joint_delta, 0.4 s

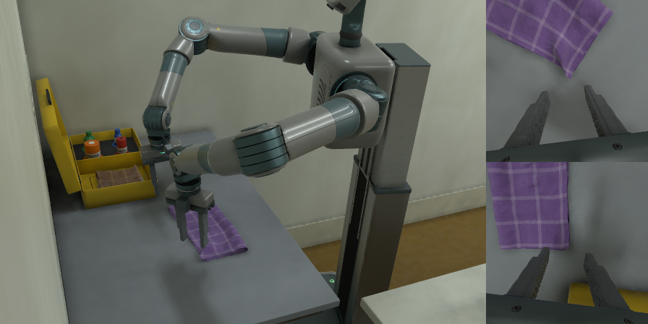R joints 98 7 -126 84 -71 59 -34, 605 -8 85, -9 -2 -100, 98 20 -9, 56. L joints 100 45 -125 112 -90 63 120, 528 270 91, -7 0 -100, -82 56 6, 56. Torso joints 765. Base. Camera 572 1495 1045, -12 -86 -49, -99 12 4

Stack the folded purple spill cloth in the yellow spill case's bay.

R527530481603452433739500 L517511493521473497187500 T499 B500500500
